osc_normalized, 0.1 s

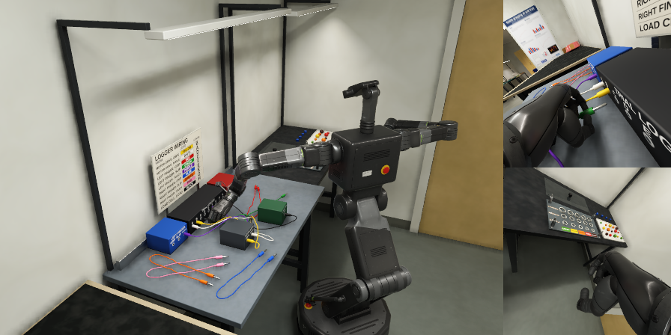R 398 -386 1000, 0 0 -100, 100 8 0, 16, tips 17 25 106, 17 69 107, 6 44 74, -10 40 66, -22 39 60. L 231 689 849, -3 42 -91, 65 -68 -34, 0, tips 18 -37 106, 19 -59 108, 6 -45 63, -10 -43 56, -22 -42 51. Base. Camera -1399 1127 1947, 84 -34 -43, -38 -93 -1

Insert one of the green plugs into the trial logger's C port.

[0.000, 0.000, 0.000, 0.000, 0.000, 0.000, 0.65, 0.000, 0.000, 0.000, 0.000, 0.000, 0.000, 0.000, 0.000, 0.000, 0.000, 0.000, 0.000, 0.000, 0.000, 0.000, 0.026, 0.019, -0.003, -0.019, 0.006, 0.021, 1.00, 0.000, 0.000, 0.000, 0.000, 0.000, 0.000, 0.000, 0.000, 0.000, 0.000, 0.000, 0.000, 0.000, 0.000, 0.000, 0.000, 0.000, 0.000]
